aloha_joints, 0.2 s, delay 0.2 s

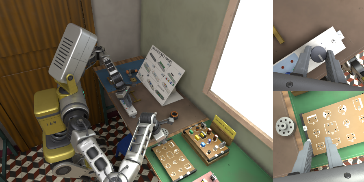R joints 70 76 -60 125 -106 84 47, 428 -311 133, 43 0 -90, 0 -100 0, 25. L joints 94 40 -99 127 -109 69 50, 386 67 66, 28 -24 -93, -64 -76 0, 28. Torso joints 330. Base. Camera 88 -790 932, 29 71 -64, 93 -38 0
[1.636, 0.705, -1.730, 2.215, -1.895, 1.196, 0.881, 0.26, 1.227, 1.333, -1.048, 2.190, -1.855, 1.468, 0.826, 0.23, 0.330, 0.000, 0.000, 0.000]

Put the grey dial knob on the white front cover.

[1.622, 0.706, -1.738, 2.212, -1.911, 1.185, 0.872, 0.23, 1.227, 1.333, -1.048, 2.190, -1.855, 1.468, 0.826, 0.23, 0.330, 0.000, 0.000, 0.000]
